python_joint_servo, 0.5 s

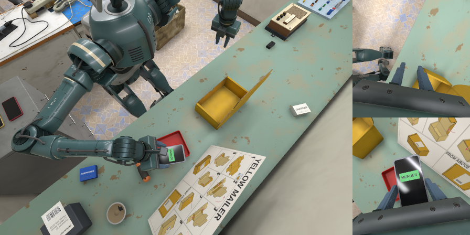R joints 81 83 -75 114 97 -68 -13, 446 -336 930, 35 31 -88, 67 -74 1, 72. L joints 120 55 -103 116 -74 100 -30, 387 248 1001, 1 14 -99, 100 0 1, 32. Torso joints 314. Base. Camera 559 -403 1576, -23 33 -92, 84 54 -2
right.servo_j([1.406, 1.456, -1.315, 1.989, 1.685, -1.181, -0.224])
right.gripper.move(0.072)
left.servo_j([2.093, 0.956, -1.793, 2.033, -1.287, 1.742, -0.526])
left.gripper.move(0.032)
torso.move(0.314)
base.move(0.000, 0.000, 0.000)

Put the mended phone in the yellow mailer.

right.servo_j([1.454, 1.187, -1.352, 2.076, 1.633, -1.196, -0.118])
right.gripper.move(0.066)
left.servo_j([2.109, 0.955, -1.812, 2.034, -1.282, 1.731, -0.529])
